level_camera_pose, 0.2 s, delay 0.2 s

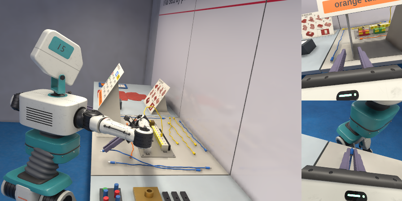R -176 671 1384, -73 63 -27, -34 0 94, 12. L -402 660 2039, 95 24 19, 20 0 -98, 44. Base. Camera 752, 3 25 97, 99 -11 0
R456668596427563473466500594012 L400665760595524519520500402044 B500500500

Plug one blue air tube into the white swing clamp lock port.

R458658615447582478463500593000
